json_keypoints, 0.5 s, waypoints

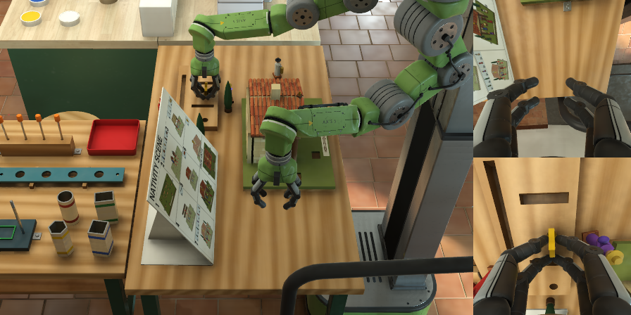R 604 -242 44, 1 0 -100, -100 0 -1, 8, tips 18 -12 146, 18 13 147, -18 8 146, -18 -8 146. L 408 355 195, 0 -1 -100, -100 9 0, 42, tips 19 29 147, 18 -29 146, -18 -29 146, -18 28 146. Base. Camera 517 1375 1383, -1 -70 -71, -100 1 1
{"right": {"points": [602.7, -241.6, 164.4, 617.7, -241.6, 44.5, 589.4, -241.5, 44.3], "thumb": [18.5, -11.7, 146.4], "index": [18.4, 12.6, 146.7], "middle": [-18.4, 7.8, 146.5], "ring": [-18.4, -7.5, 146.4]}, "left": {"points": [408.4, 355.5, 315.2, 377.1, 357.7, 195.3, 438.9, 351.9, 195.1], "thumb": [18.5, 28.7, 147.0], "index": [18.4, -29.3, 146.4], "middle": [-18.4, -29.0, 146.3], "ring": [-18.4, 28.5, 146.2]}, "base": [0.0, 0.0, 0.000]}

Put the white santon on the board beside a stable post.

{"right": {"points": [603.7, -240.9, 194.4, 613.6, -241.6, 74.4, 593.6, -241.5, 74.4], "thumb": [18.5, 11.6, 134.2], "index": [18.4, -20.0, 127.5], "middle": [-18.4, -22.6, 127.3], "ring": [-18.4, 22.5, 127.2]}, "left": {"points": [409.2, 355.2, 316.1, 378.0, 357.5, 196.2, 439.6, 351.7, 196.0], "thumb": [18.5, 29.5, 147.0], "index": [18.4, -29.4, 146.3], "middle": [-18.4, -29.1, 146.3], "ring": [-18.4, 27.4, 146.1]}, "base": [0.0, -0.2, 0.000]}
